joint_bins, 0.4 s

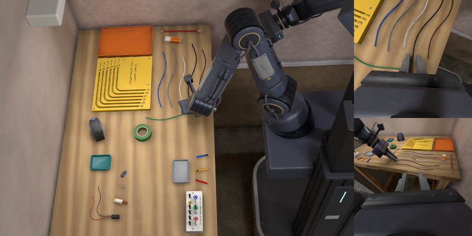R joints -30 54 15 96 68 38 55, 322 283 969, -29 88 -38, 95 31 0, 30. L joints 70 0 -34 135 66 45 38, 129 486 866, 55 18 -82, 31 -95 0, 16. Torso joints 461. Camera -838 413 2368, 52 7 -85, 1 -100 -8

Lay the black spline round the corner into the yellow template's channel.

128 128 128 128 128 128 128 70 128 129 128 127 128 129 128 2 128
